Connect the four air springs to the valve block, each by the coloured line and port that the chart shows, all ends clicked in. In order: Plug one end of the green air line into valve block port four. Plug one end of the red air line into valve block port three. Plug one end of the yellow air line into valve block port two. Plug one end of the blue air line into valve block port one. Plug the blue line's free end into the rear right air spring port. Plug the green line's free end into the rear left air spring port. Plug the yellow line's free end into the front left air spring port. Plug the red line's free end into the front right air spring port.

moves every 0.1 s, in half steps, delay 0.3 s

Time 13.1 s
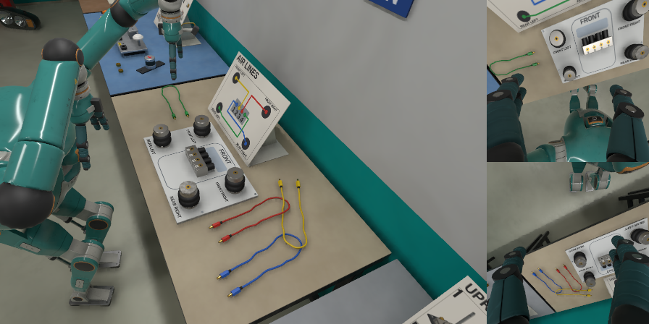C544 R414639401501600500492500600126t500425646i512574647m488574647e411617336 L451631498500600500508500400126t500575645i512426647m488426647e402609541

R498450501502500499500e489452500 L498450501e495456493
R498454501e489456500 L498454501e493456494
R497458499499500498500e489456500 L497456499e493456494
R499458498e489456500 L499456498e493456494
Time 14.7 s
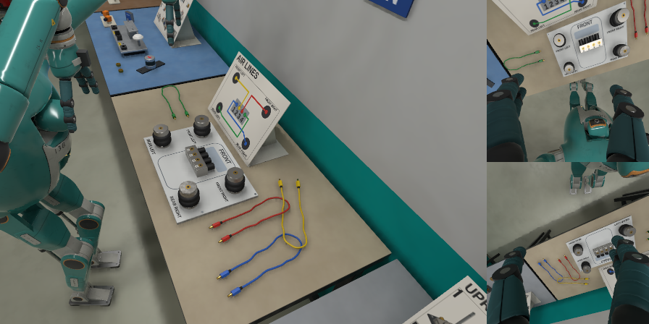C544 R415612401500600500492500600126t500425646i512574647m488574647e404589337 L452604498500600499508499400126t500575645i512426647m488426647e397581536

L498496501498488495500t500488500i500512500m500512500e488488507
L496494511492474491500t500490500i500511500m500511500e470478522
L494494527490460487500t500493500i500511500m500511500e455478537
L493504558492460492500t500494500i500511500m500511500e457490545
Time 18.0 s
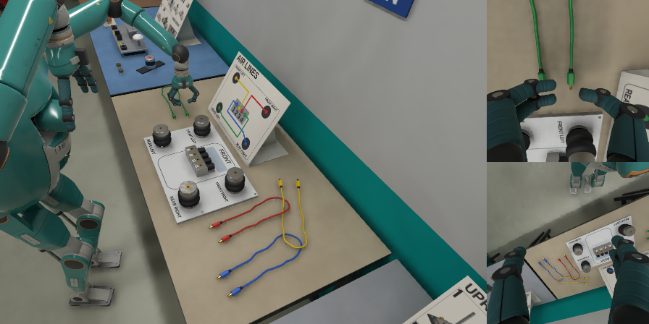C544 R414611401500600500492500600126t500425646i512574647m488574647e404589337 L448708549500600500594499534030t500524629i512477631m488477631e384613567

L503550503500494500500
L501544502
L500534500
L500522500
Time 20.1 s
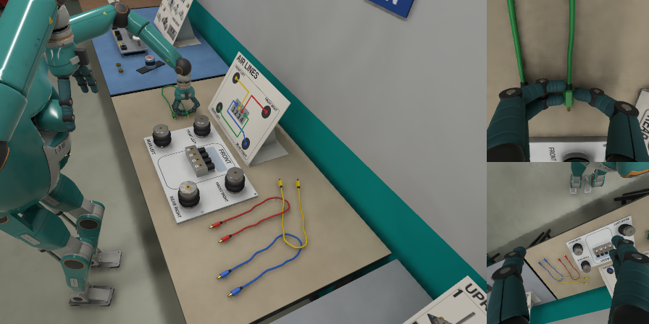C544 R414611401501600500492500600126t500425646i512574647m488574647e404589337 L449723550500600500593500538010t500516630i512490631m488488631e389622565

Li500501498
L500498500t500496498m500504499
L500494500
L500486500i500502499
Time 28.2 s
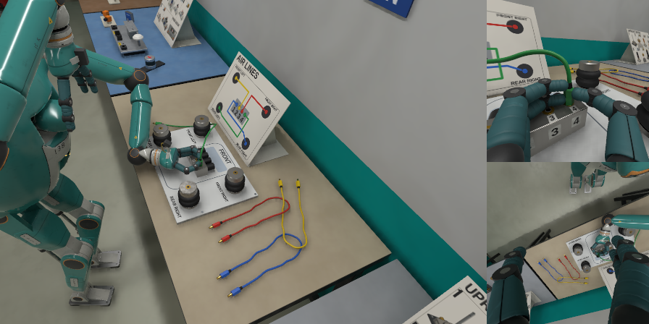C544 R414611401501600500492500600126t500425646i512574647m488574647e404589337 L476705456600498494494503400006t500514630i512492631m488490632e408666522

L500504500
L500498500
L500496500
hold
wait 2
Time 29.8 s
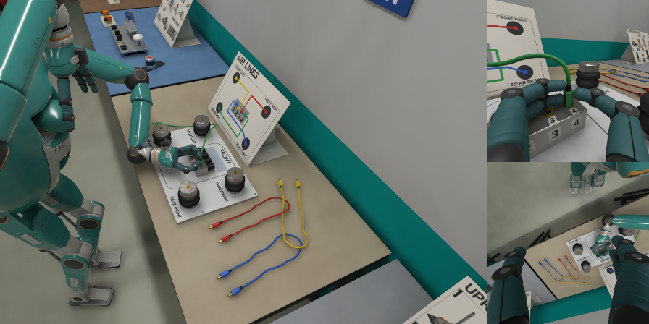C544 R414611401501600500492500600126t500425646i512574647m488574647e404589337 L476704456600499494494504400014t500519631i512488631m488486632e408665522

hold
hold
L498500501
L487498501500500504500
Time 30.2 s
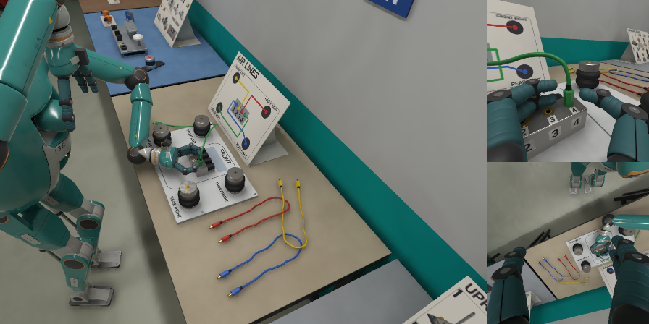C544 R414611401500600500492500600126t500425646i512574647m488574647e404589337 L476705456600499494494504400030t500524629i512477631m488477631e408666522

L475498502501500508500
L462494504501500513500
L453494503501500517500e500484520
L445492504502500519500e500482520
L441492504502500519500
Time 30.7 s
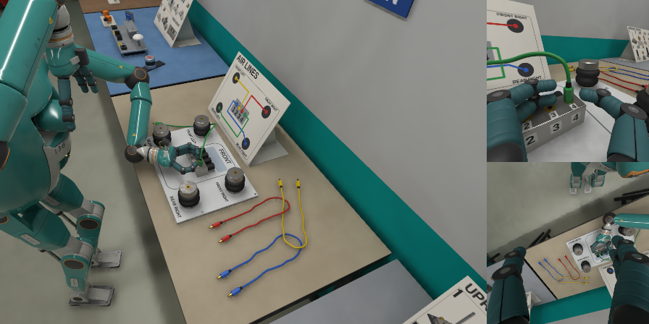C544 R414611401500600500492500600126t500425646i512574647m488574647e404589337 L472704456600504493493504400030t500524630i512477631m488477631e408664525

L439492505501500522500e502484514
L440488502501500522500e513470505
L444476503503500523500e520454500
L450466505504500524500e524438496
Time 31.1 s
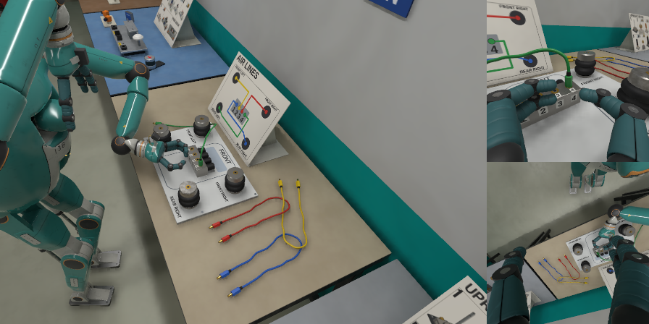C544 R414611401500600500492500600126t500425646i512574647m488574647e404589337 L460703457598518493493504400030t500524630i512477631m488477631e408661529

L463460505508502529500e525422498
L474460505510502533500e523412498
L486462504509502535500e520400496
L493468503510500537500e515392494
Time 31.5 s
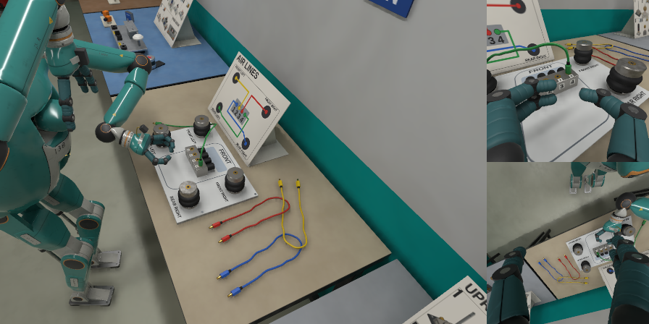C544 R414611401501600500492500600126t500425646i512574647m488574647e404589337 L448698458593535493491505401030t500524630i512477631m488477631e413648529

L493472503505496537500e507392490
L490474502503494536500e501400493
L486482504500492535500e496432500
L485488505498490531500e494460507
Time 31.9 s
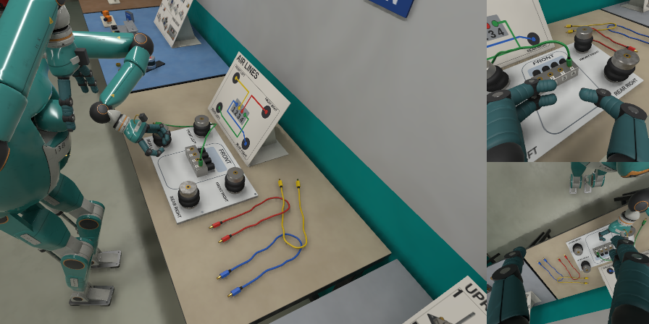C544 R414611401500600500492500600126t500425646i512574647m488574647e404589337 L445691459581558496488509401030t500524630i512477631m488477631e416626528

L484490503498492525500
L486494502500494520500
L492496501500496511500
L497500499
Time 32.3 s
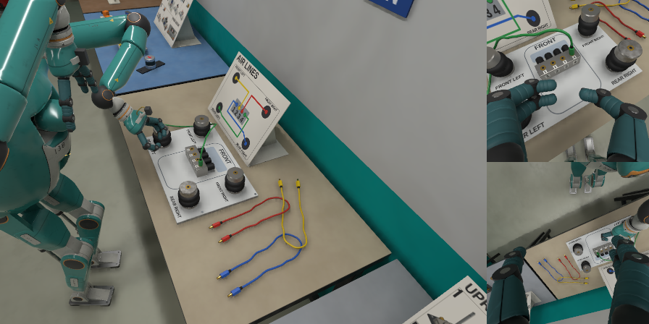C544 R414611401500600500492500600126t500425646i512574647m488574647e404589337 L441688459565576499493506400030t500524630i512477631m488477631e415615529

hold
hold
hold
B501498501
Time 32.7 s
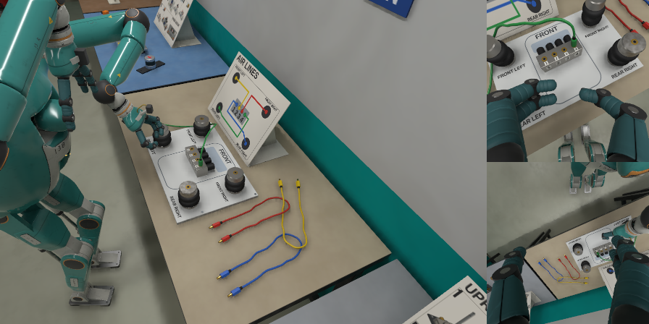C544 R414611401500600500492500600126t500425646i512574647m488574647e404589337 L439687459560580501495505400030t500524630i512477631m488477631e415614529

B502495502
B504492503
B506488505
B508485507
B509482508
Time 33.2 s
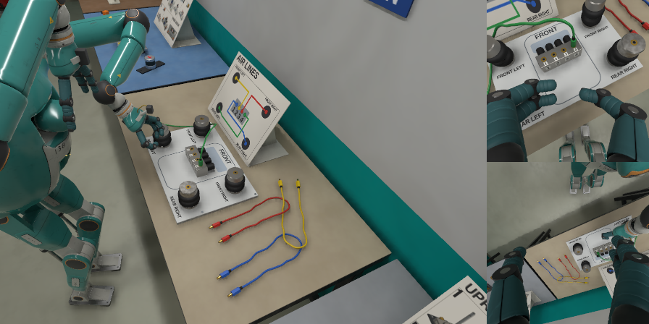C544 R415611400501600500491500600126t500425646i512574647m488574647e406589335 L440687458560580501495505400030t500524630i512477631m488477631e415614527

B510479509
B512475510
B513473512
B515471513
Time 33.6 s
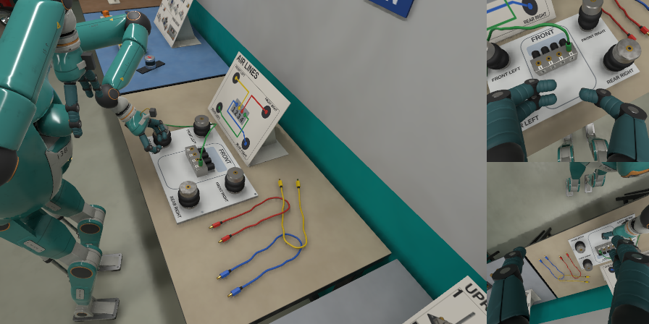C544 R421611395501600500489500599126t500425646i512574647m488574647e413589330 L444687454560580502497505400030t500524630i512477631m488477631e418614522

B516469513
B517467514
B517465515
B518463516
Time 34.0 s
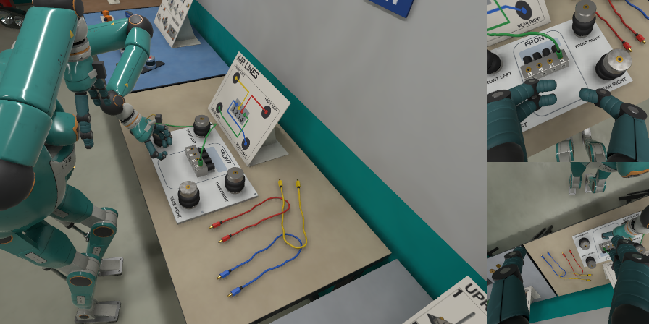C544 R430611386501600500485500599126t500425646i512574647m488574647e424589321 L451687446560580505501505400030t500524630i512477631m488477631e422614513

B519462516
B519461517
B519461517
B520461517
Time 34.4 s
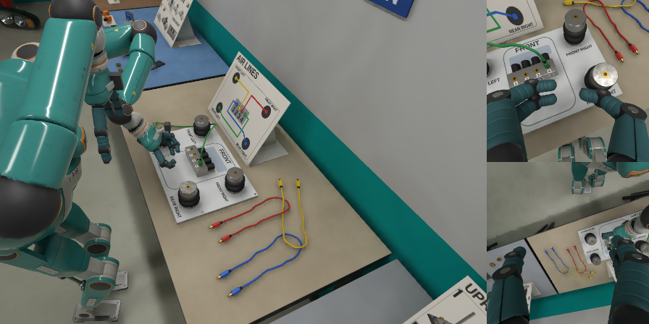C544 R441611376501600500481500598126t500425646i512574647m488574647e439589311 L460687436560580507506505400030t500524630i512477631m488477631e427614502

B520461516
B519462516
B519463516
R498500501 B518464516
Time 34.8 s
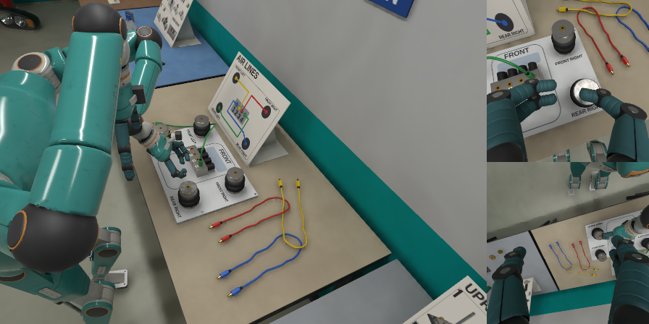C544 R455611365501600500476500597126t500425646i512574647m488574647e455589300 L470687427559580510511505401030t500524630i512477631m488477631e434614491

B518465515
B517466515
B516468514
B515470513
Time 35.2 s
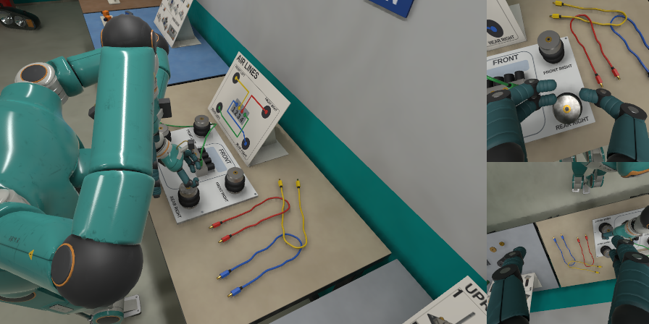C544 R467611356500600500471500596126t500425646i512574647m488574647e471589291 L480687418559580513516505401030t500524630i512477631m488477631e441614481

B513473511
B512475511
B511478510
B509481508
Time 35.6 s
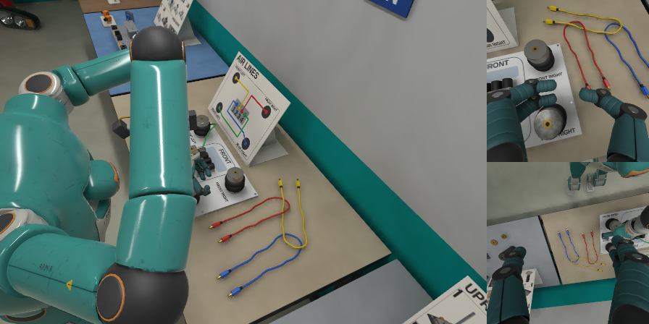C544 R478611349500600500467500595126t500425646i512574647m488574647e484589284 L488687412558580516519505402030t500524630i512477631m488477631e447614472

B508484506
B506488505
B504491504
B503494503
